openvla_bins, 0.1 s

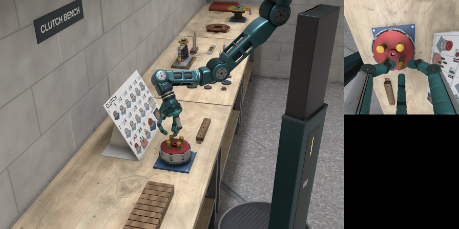R -4 75 1803, 2 88 47, -64 -35 68, 31, tips 0 -23 152, 21 12 152, -21 12 152. Base. Camera 1905, -2 -88 -47

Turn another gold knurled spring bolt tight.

129 133 131 128 128 128 48 128 130 128 126 127 128 130 127 128 128 128 128
